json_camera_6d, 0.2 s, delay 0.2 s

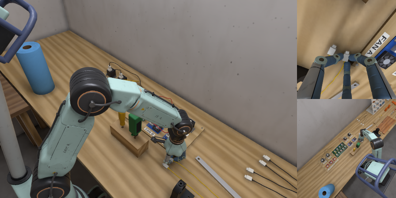R 106 267 894, -3 72 69, 67 -49 55, 14, tips 0 -17 146, 11 8 145, -12 9 145. Base. Camera 1679, 4 -73 -69
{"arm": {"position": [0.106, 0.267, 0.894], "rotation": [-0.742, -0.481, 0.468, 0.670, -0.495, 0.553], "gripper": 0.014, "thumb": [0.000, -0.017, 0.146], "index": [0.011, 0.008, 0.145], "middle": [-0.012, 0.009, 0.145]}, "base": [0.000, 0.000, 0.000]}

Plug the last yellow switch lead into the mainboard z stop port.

{"arm": {"position": [0.087, 0.255, 0.871], "rotation": [-0.859, -0.365, 0.360, 0.512, -0.588, 0.626], "gripper": 0.000, "thumb": [0.000, -0.010, 0.143], "index": [0.006, 0.003, 0.142], "middle": [-0.007, 0.004, 0.142]}, "base": [0.000, 0.000, 0.000]}
